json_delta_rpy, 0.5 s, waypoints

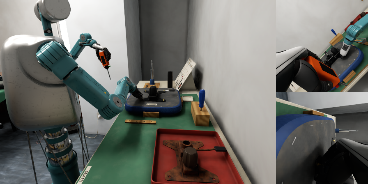R 573 -34 80, 60 -29 -75, 44 90 0, 0, tips 18 36 106, 18 57 108, 7 43 68. L 416 252 347, 15 -15 -98, -69 69 -21, 36, tips 16 -22 124, 21 -72 126, 5 -73 125. Base. Camera 44 -945 492, 45 83 -32, 87 -49 -5

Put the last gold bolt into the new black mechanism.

{"right": {"position": {"x": 0.6, "y": 0.0, "z": 0.1}, "grip": 0.05, "thumb": {"thumb_x": -0.1, "thumb_y": -3.7, "thumb_z": 0.0}, "index": {"index_x": -1.0, "index_y": 4.8, "index_z": 0.1}, "middle": {"middle_x": 0.0, "middle_y": 0.0, "middle_z": 2.0}}, "left": {"position": {"x": -0.2, "y": 0.0, "z": 1.0}, "rotation": {"roll": 0.0, "pitch": 0.3, "yaw": -0.2}, "grip": 0.22, "thumb": {"thumb_x": 2.8, "thumb_y": -30.0, "thumb_z": -10.0}, "index": {"index_x": -1.7, "index_y": 23.8, "index_z": -7.8}, "middle": {"middle_x": 0.1, "middle_y": 6.7, "middle_z": -1.9}}, "base": {"forward": 0.5, "left": 0.4, "turn_left": 0.0}}
